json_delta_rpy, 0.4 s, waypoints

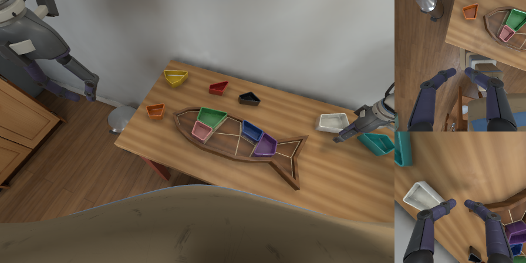R 315 -493 953, 2 -3 -100, -60 80 -4, 15, tips 0 -16 146, 0 16 146. L 291 234 1195, 0 0 -100, 0 -100 0, 16, tips 0 17 146, 0 -16 147. Base. Head 0 63. Camera 79 -2 1450, 45 0 -89, 0 -100 0

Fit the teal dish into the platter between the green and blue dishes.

{"right": {"position": {"x": -10.3, "y": -162.5, "z": -3.1}, "rotation": {"roll": -1.4, "pitch": -0.6, "yaw": -7.4}, "thumb": {"thumb_x": 0.0, "thumb_y": 0.2, "thumb_z": -0.1}, "index": {"index_x": 0.0, "index_y": 0.1, "index_z": 0.0}}, "left": {"position": {"x": -0.1, "y": -0.2, "z": 0.1}, "rotation": {"roll": 0.0, "pitch": -0.1, "yaw": 0.0}, "index": {"index_x": 0.0, "index_y": -0.3, "index_z": 0.1}}, "base": {"forward": 0.2, "left": -0.1, "turn_left": 0.0}}
